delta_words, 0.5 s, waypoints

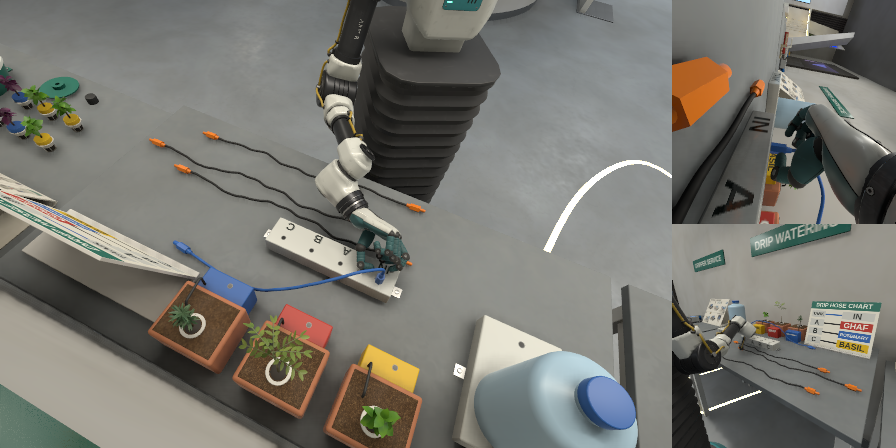R 150 622 289, -1 43 -90, 97 -23 -12, 16, tips 17 25 107, 17 69 108, 6 43 75, -10 40 67, -21 39 59. Base. Camera 681, 7 83 55, 100 -9 0

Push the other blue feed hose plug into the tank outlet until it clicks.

R left 40 up 17 away 45 tipaway 7 cw 9 tipleft 1 close 1t500500500i500499500m500500500r500500499l501500500 B500500500
